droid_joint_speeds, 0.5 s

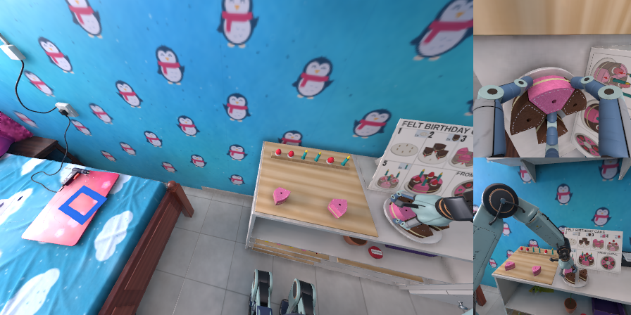R joints 42 20 112 40 27 -43, 401 -318 51, 34 -8 -94, 80 -50 34, 68, tips 0 -43 147, 36 21 146, -36 21 146. Torso joints 149. Base. Camera 59 226 615, 63 14 -77, 21 -98 0

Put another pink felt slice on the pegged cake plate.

[-0.15, -0.32, 0.19, -0.20, 0.11, -0.04, 0.47, 0.000, -0.006, -0.001, 0.006, 0.005, 0.000, -0.006, 0.003, 0.000, 0.000, 0.000, 0.000, 0.000]
